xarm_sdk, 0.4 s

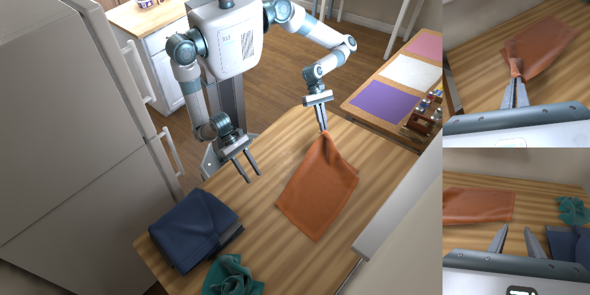R 549 -220 909, 71 11 -70, 15 -99 0, 45. L 493 208 878, 63 -16 -76, -25 -97 0, 5. Base. Camera 1108 -550 1882, -60 23 -76, 49 86 -12
right.set_servo_cartesian([548.8, -219.9, 908.7, -179.9, -45.7, 8.6])
right.set_gripper_position(297)
left.set_servo_cartesian([492.9, 208.0, 878.4, 179.7, -40.4, -14.3])
left.set_gripper_position(32)
base.move(0.0, 0.0, 0.0)

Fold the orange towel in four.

right.set_servo_cartesian([554.0, -218.0, 908.2, -180.0, -45.6, 8.8])
left.set_servo_cartesian([490.8, 210.3, 878.0, 179.8, -40.3, -14.0])
left.set_gripper_position(44)
